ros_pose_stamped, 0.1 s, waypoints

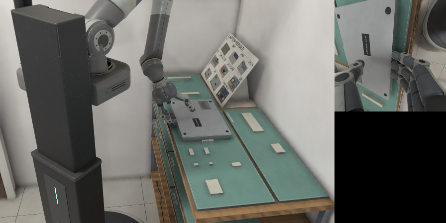R 433 -112 55, 29 -30 -91, -63 66 -42, 71, tips 0 -83 176, 30 11 178, 0 11 178, -30 12 178. Base. Camera -670 -773 837, 72 46 -51, 56 -83 5
pose: {position: {x: 0.4333, y: -0.1125, z: 0.0548}, orientation: {x: -0.363, y: 0.907, z: -0.197, w: 0.080}}
gripper: {position: 0.0710}
thumb: {thumb_x: 0.0000, thumb_y: -0.0830, thumb_z: 0.1759}
index: {index_x: 0.0303, index_y: 0.0115, index_z: 0.1775}
middle: {middle_x: 0.0000, middle_y: 0.0113, middle_z: 0.1776}
ring: {ring_x: -0.0303, ring_y: 0.0117, ring_z: 0.1778}
base: {forward: 0.0000, left: 0.0000, turn_left: 0.000}

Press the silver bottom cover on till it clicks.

pose: {position: {x: 0.4335, y: -0.1121, z: 0.0532}, orientation: {x: -0.363, y: 0.907, z: -0.200, w: 0.080}}
gripper: {position: 0.0715}
thumb: {thumb_x: 0.0000, thumb_y: -0.0831, thumb_z: 0.1759}
index: {index_x: 0.0303, index_y: 0.0116, index_z: 0.1777}
middle: {middle_x: 0.0000, middle_y: 0.0111, middle_z: 0.1773}
ring: {ring_x: -0.0303, ring_y: 0.0123, ring_z: 0.1780}
base: {forward: 0.0000, left: -0.0001, turn_left: 0.001}
